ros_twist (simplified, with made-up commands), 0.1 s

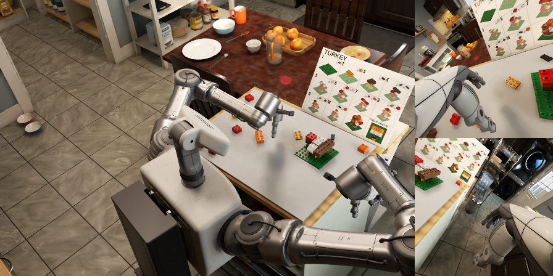R 503 -259 157, 0 0 -100, 100 0 0, 74, tips 11 6 134, 25 96 135, 7 96 135, -11 43 71. L 615 257 103, 0 0 -100, -78 -63 -1, 90, tips 10 3 134, 25 -104 135, 7 -104 135, -11 -43 71. Base. Camera -313 -732 1291, 38 64 -67, 80 -59 -11

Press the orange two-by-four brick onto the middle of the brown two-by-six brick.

right_twist: {linear: {x: 0.000, y: 0.000, z: 0.000}, angular: {x: 0.00, y: 0.00, z: 0.00}}
right_gripper: {position: 0.075}
right_thumb: {thumb_x: 0.000, thumb_y: 0.000, thumb_z: 0.000}
right_index: {index_x: 0.000, index_y: 0.000, index_z: 0.000}
right_middle: {middle_x: 0.000, middle_y: 0.000, middle_z: 0.000}
right_ring: {ring_x: 0.000, ring_y: 0.000, ring_z: 0.000}
left_twist: {linear: {x: -0.087, y: 0.161, z: -0.100}, angular: {x: -0.01, y: -0.03, z: 0.78}}
left_gripper: {position: 0.099}
left_thumb: {thumb_x: 0.000, thumb_y: 0.000, thumb_z: 0.000}
left_index: {index_x: 0.000, index_y: -0.012, index_z: 0.000}
left_middle: {middle_x: 0.000, middle_y: 0.000, middle_z: 0.000}
left_ring: {ring_x: 0.000, ring_y: 0.000, ring_z: 0.000}
cmd_vel: {linear: {x: 0.000, y: 0.000}, angular: {z: 0.00}}
